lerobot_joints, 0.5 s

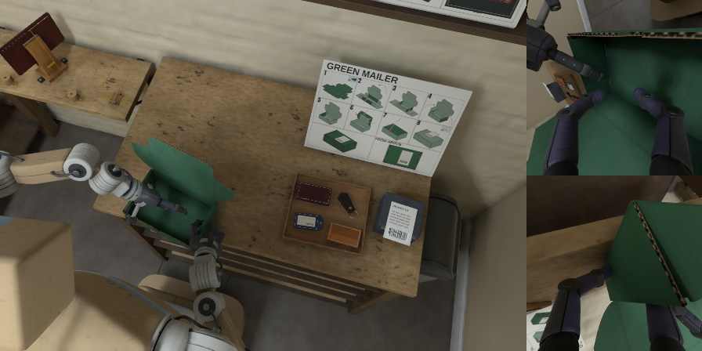R joints -9 20 -44 117 19 -49 -54, 359 -107 891, 70 31 -64, -6 92 38, 3, tips 0 -9 142, 0 10 144. L joints 58 21 -78 94 -50 -14 46, 365 -24 935, 7 -65 -75, 15 76 -64, 43, tips 0 38 148, 0 -22 147. Torso joints 604. Base. Camera 69 -373 2073, 38 12 -92, 29 -96 0
{"right_j1.pos": -9.2, "right_j2.pos": 20.0, "right_j3.pos": -44.3, "right_j4.pos": 117.5, "right_j5.pos": 19.5, "right_j6.pos": -48.5, "right_j7.pos": -54.1, "right_grip.pos": 2, "right_thumb_x.pos": 0.0, "right_thumb_y.pos": -9.4, "right_thumb_z.pos": 141.7, "right_index_x.pos": 0.0, "right_index_y.pos": 10.3, "right_index_z.pos": 144.1, "left_j1.pos": 57.6, "left_j2.pos": 21.1, "left_j3.pos": -78.1, "left_j4.pos": 93.9, "left_j5.pos": -50.0, "left_j6.pos": -14.4, "left_j7.pos": 46.5, "left_grip.pos": 34, "left_thumb_x.pos": 0.0, "left_thumb_y.pos": 37.7, "left_thumb_z.pos": 148.0, "left_index_x.pos": 0.0, "left_index_y.pos": -21.8, "left_index_z.pos": 146.6, "t1.pos": 603.8, "forward.pos": 0.0, "left.pos": 0.0, "turn_left.pos": 0.0}

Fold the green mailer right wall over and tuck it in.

{"right_j1.pos": -5.7, "right_j2.pos": 10.6, "right_j3.pos": -53.4, "right_j4.pos": 115.1, "right_j5.pos": 50.1, "right_j6.pos": -54.6, "right_j7.pos": -87.2, "right_grip.pos": 0, "right_thumb_x.pos": 0.0, "right_thumb_y.pos": 11.6, "right_thumb_z.pos": 129.0, "right_index_x.pos": 0.0, "right_index_y.pos": -26.1, "right_index_z.pos": 117.6, "left_j1.pos": 59.0, "left_j2.pos": 12.2, "left_j3.pos": -76.4, "left_j4.pos": 87.6, "left_j5.pos": -45.4, "left_j6.pos": -14.9, "left_j7.pos": 43.7, "left_grip.pos": 23, "left_thumb_x.pos": 0.0, "left_thumb_y.pos": 23.4, "left_thumb_z.pos": 146.4, "left_index_x.pos": 0.0, "left_index_y.pos": -21.5, "left_index_z.pos": 146.6, "t1.pos": 603.7, "forward.pos": -0.1, "left.pos": 0.0, "turn_left.pos": 0.0}
